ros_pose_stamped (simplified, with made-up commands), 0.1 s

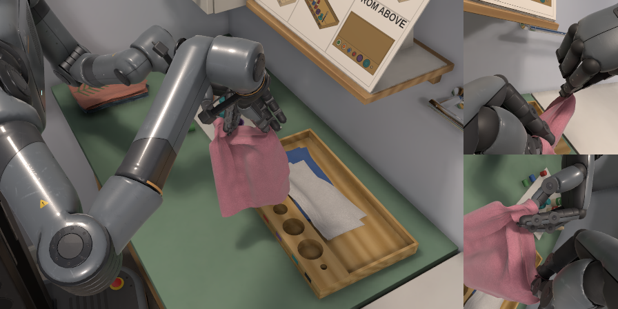R 525 -226 346, 50 -20 -84, -4 97 -25, 0, tips 23 57 118, 25 68 128, 6 39 120, -13 48 121. L 458 -153 305, -2 -81 -58, -100 3 -1, 0, tips 12 -45 122, 24 -49 124, 6 -54 127, -12 -45 120. Camera 261 -930 991, 19 70 -69, 96 -27 -1
right_pose: {position: {x: 0.5254, y: -0.2265, z: 0.3456}, orientation: {x: -0.050, y: 0.958, z: -0.116, w: 0.256}}
right_gripper: {position: 0.0000}
right_thumb: {thumb_x: 0.0232, thumb_y: 0.0569, thumb_z: 0.1179}
right_index: {index_x: 0.0253, index_y: 0.0681, index_z: 0.1285}
right_middle: {middle_x: 0.0056, middle_y: 0.0392, middle_z: 0.1197}
right_ring: {ring_x: -0.0126, ring_y: 0.0476, ring_z: 0.1211}
left_pose: {position: {x: 0.4584, y: -0.1529, z: 0.3046}, orientation: {x: 0.618, y: -0.640, z: 0.321, w: 0.324}}
left_gripper: {position: 0.0000}
left_thumb: {thumb_x: 0.0117, thumb_y: -0.0448, thumb_z: 0.1218}
left_index: {index_x: 0.0236, index_y: -0.0489, index_z: 0.1244}
left_middle: {middle_x: 0.0056, middle_y: -0.0540, middle_z: 0.1267}
left_ring: {ring_x: -0.0124, ring_y: -0.0452, ring_z: 0.1201}

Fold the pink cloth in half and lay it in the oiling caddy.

right_pose: {position: {x: 0.5264, y: -0.2289, z: 0.3472}, orientation: {x: -0.050, y: 0.958, z: -0.117, w: 0.257}}
right_gripper: {position: 0.0001}
right_thumb: {thumb_x: 0.0222, thumb_y: 0.0746, thumb_z: 0.1065}
right_index: {index_x: 0.0216, index_y: 0.0255, index_z: 0.1117}
right_middle: {middle_x: 0.0056, middle_y: 0.0379, middle_z: 0.1188}
right_ring: {ring_x: -0.0131, ring_y: 0.0475, ring_z: 0.1211}
left_pose: {position: {x: 0.4584, y: -0.1509, z: 0.2993}, orientation: {x: 0.628, y: -0.636, z: 0.315, w: 0.319}}
left_thumb: {thumb_x: 0.0207, thumb_y: -0.0728, thumb_z: 0.1068}
left_index: {index_x: 0.0216, index_y: -0.0299, index_z: 0.1144}
left_middle: {middle_x: 0.0056, middle_y: -0.0400, middle_z: 0.1187}
left_ring: {ring_x: -0.0124, ring_y: -0.0452, ring_z: 0.1191}
